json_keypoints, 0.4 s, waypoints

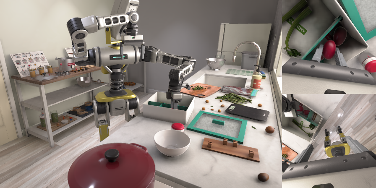R 276 39 344, 0 0 -100, 0 -100 0, 110. L 452 221 53, 0 0 -100, 97 -24 0, 37. Base. Camera 1329 -307 504, -88 33 -33, 35 94 0
{"right": {"points": [276.5, 38.6, 463.7, 276.5, 103.7, 343.7, 276.4, -26.3, 343.7]}, "left": {"points": [451.4, 220.6, 173.3, 479.5, 213.9, 53.4, 423.8, 227.4, 53.3]}, "base": [0.0, 0.0, 0.000]}

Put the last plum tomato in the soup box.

{"right": {"points": [276.4, 38.5, 463.7, 276.4, 103.6, 343.7, 276.4, -26.4, 343.7]}, "left": {"points": [451.1, 220.1, 162.3, 479.0, 213.8, 42.5, 424.2, 226.4, 42.2]}, "base": [0.0, 0.0, 0.001]}
